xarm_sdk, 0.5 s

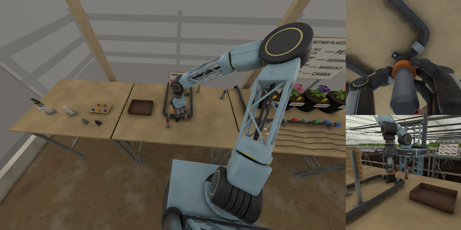R 581 249 80, 0 0 -100, -78 -63 0, 55, tips 0 -38 176, 30 24 176, 0 40 179, -30 25 176. Camera 13 213 817, 58 8 -81, 13 -99 0
arm.set_servo_cartesian([581.2, 249.4, 80.4, 179.9, 0.4, -51.2])
arm.set_gripper_position(309)
arm.move_thumb(0.0, -38.4, 175.8)
arm.move_index(30.3, 24.3, 175.6)
arm.move_middle(0.0, 40.2, 178.9)
arm.move_ring(-30.3, 25.1, 176.0)

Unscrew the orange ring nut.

arm.set_servo_cartesian([578.7, 248.3, 79.8, 180.0, 0.4, -85.3])
arm.set_gripper_position(439)
arm.move_thumb(0.0, -52.5, 175.7)
arm.move_index(30.3, 44.5, 177.7)
arm.move_middle(0.0, 49.6, 178.5)
arm.move_ring(-30.3, 45.1, 178.0)
